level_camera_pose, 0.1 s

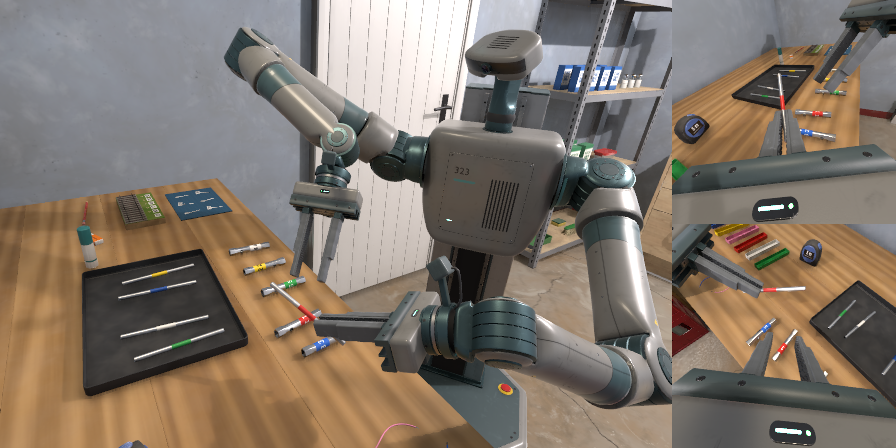R -32 404 632, -19 76 -62, -95 2 32, 41. L 2 412 498, -82 36 44, 48 2 88, 7. Camera 509, 2 43 90, 100 -4 0
R492601408481576438405502532041 L501603374418536544548502588007

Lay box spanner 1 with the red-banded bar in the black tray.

R493605408470577444413502549041 L500604374412529538540500592000
